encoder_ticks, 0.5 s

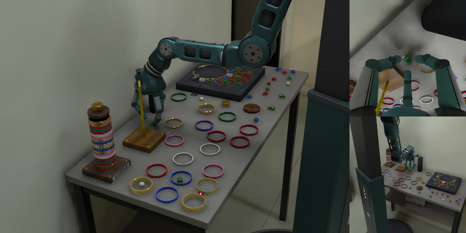R joints -28 9 82 15 -54 156, 438 216 40, 0 0 -100, -68 -74 0, 37, tips 0 -26 152, 24 14 152, -23 13 152. Torso joints 777. Base. Camera -602 914 739, 69 -53 -49, -62 -78 -5
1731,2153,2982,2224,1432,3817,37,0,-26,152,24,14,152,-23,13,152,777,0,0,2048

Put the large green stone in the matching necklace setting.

1727,2160,2908,2236,1500,3797,22,0,-17,152,18,10,152,-16,10,152,777,0,0,2048
